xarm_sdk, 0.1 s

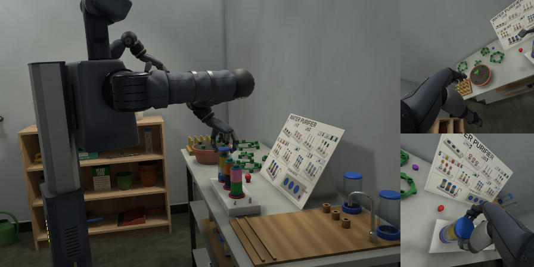R 495 -32 163, 0 0 -100, 72 -69 0, 48, tips 13 15 124, 23 79 125, 5 77 125, -10 43 56, -22 41 51. L 403 377 427, 0 0 -100, -98 18 0, 96, tips 15 12 123, 21 -106 124, 4 -106 125, -13 -107 122, -28 -104 102. Base. Camera -260 -1140 502, 50 85 -20, 86 -51 -5
right.set_servo_cartesian([495.0, -31.8, 163.2, -180.0, 0.1, 46.5])
right.set_gripper_position(429)
right.move_thumb(13.2, 14.6, 124.1)
right.move_index(23.2, 78.6, 125.2)
right.move_middle(5.4, 77.5, 124.9)
right.move_ring(-10.1, 42.6, 55.8)
right.move_little(-21.6, 41.4, 51.1)
left.set_servo_cartesian([402.8, 377.3, 427.2, -180.0, 0.2, -100.2])
left.set_gripper_position(850)
left.move_thumb(15.1, 12.0, 123.1)
left.move_index(21.1, -105.7, 124.2)
left.move_middle(4.0, -106.2, 125.3)
left.move_ring(-12.5, -106.9, 121.5)
left.move_little(-28.1, -104.4, 102.2)
base.move(0.0, 0.0, 0.0)

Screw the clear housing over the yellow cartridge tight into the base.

right.set_servo_cartesian([496.8, -28.8, 164.1, -180.1, 0.1, 46.6])
right.set_gripper_position(296)
right.move_thumb(18.1, 27.6, 122.1)
right.move_index(22.7, 72.6, 124.2)
right.move_middle(5.5, 71.4, 123.4)
right.move_ring(-10.2, 42.9, 55.4)
right.move_little(-21.1, 40.9, 51.6)
left.set_servo_cartesian([403.4, 378.4, 426.8, -180.0, 0.2, -100.2])
base.move(0.1, 0.0, 0.0)
